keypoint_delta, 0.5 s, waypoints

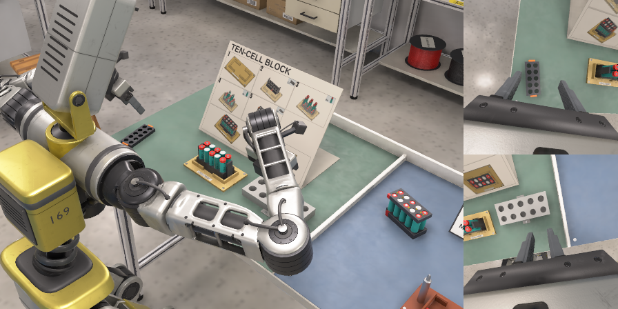R 109 823 934, 22 95 22, 71 0 -70, 27. L -302 869 1343, 41 88 25, 65 -9 -76, 75. Base. Camera 996, 0 62 78, 100 0 0

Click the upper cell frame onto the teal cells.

R500500500500500500500500500 L525526503462524518440510484 B500500500
